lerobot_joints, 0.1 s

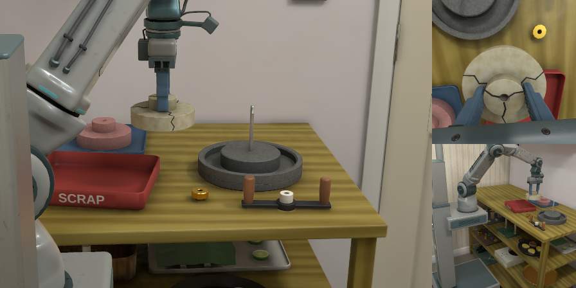R joints 69 36 63 98 -35 68 -82, 515 -215 163, 0 0 -100, -100 8 0, 52. Torso joints 492. Base. Camera -789 -176 519, 94 -10 -32, -10 -99 2
{"j1.pos": 69.2, "j2.pos": 36.3, "j3.pos": 63.2, "j4.pos": 97.7, "j5.pos": -35.0, "j6.pos": 67.9, "j7.pos": -82.3, "grip.pos": 47, "t1.pos": 491.8, "forward.pos": 0.0, "left.pos": 0.0, "turn_left.pos": 0.0}

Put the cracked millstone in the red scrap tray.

{"j1.pos": 68.0, "j2.pos": 33.7, "j3.pos": 64.4, "j4.pos": 105.1, "j5.pos": -34.3, "j6.pos": 63.4, "j7.pos": -76.7, "grip.pos": 38, "t1.pos": 492.3, "forward.pos": 0.0, "left.pos": 0.0, "turn_left.pos": 0.0}
